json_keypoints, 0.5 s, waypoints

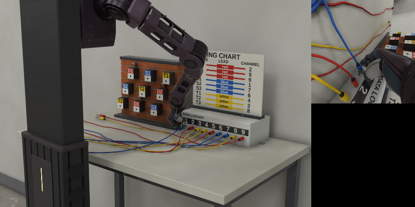R 489 -55 40, 64 -15 -75, -8 96 -26, 1, tips 13 31 104, 19 50 105, 6 38 53, -9 36 47, -18 35 43. Base. Camera -912 -1335 561, 68 70 -22, 72 -70 0
{"arm": {"points": [412.7, -37.4, 130.1, 490.3, -65.1, 42.2, 488.6, -45.4, 36.9], "thumb": [12.9, 30.7, 103.6], "index": [19.2, 50.1, 105.5], "middle": [5.7, 37.6, 53.1], "ring": [-8.9, 35.6, 47.2], "little": [-18.4, 34.8, 42.9]}, "base": [0.0, 0.0, 0.000]}

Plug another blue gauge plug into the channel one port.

{"arm": {"points": [422.6, -36.3, 130.2, 500.3, -63.8, 42.4, 498.6, -44.5, 37.2], "thumb": [15.6, 54.0, 93.2], "index": [17.5, 26.2, 94.0], "middle": [5.8, 37.6, 52.2], "ring": [-9.1, 35.9, 47.1], "little": [-18.1, 34.8, 42.9]}, "base": [0.1, 0.0, 0.000]}
